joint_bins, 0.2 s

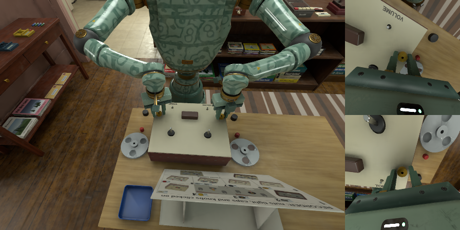R joints 81 30 -91 100 105 -101 80, 458 -115 117, 0 -1 -100, 38 -92 1, 33. L joints 74 38 -83 104 104 -105 -67, 456 157 118, 1 0 -100, -24 97 -1, 25. Torso joints 330. Base. Camera 876 -4 671, -59 -7 -80, -8 100 -3

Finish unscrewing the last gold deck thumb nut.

134 128 120 129 127 136 212 77 134 128 121 127 130 133 211 39 128 128 128 128
